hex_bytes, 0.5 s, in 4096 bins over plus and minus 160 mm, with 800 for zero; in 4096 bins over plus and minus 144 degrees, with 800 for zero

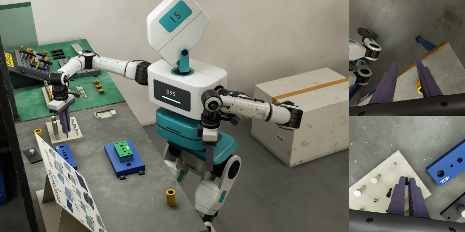R -511 1085 1741, 0 100 0, -40 0 -92, 9. L 109 975 1318, 0 100 -1, -11 -1 -99, 39. Base. Camera 1994, -1 51 86, 100 2 0

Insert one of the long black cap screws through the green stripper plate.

9178025E97FF800789FFF800800800800800800B0F800800800
